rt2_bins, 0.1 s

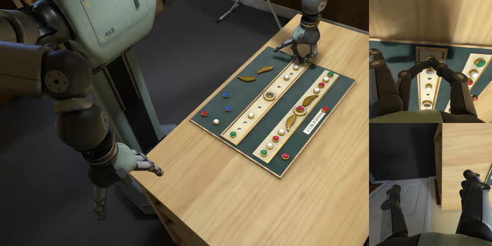R 510 -326 263, 0 0 -100, 0 100 0, 126, tips 0 -75 145, 23 74 147, 0 74 147, -23 74 147. L 488 496 45, 0 0 -100, 100 1 0, 0, tips 0 11 144, 23 -99 133, 0 -4 144, -23 -101 130. Base. Camera 849 -377 822, -51 36 -78, 71 69 -15

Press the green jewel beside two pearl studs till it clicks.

0 128 128 128 128 128 128 0 128 128 128 128 128 128 128 128 128 128 128 128 128 128 123 128 128 128 255 128 127 127 128 130 129 128 129 127 128 129 129 128 128 128
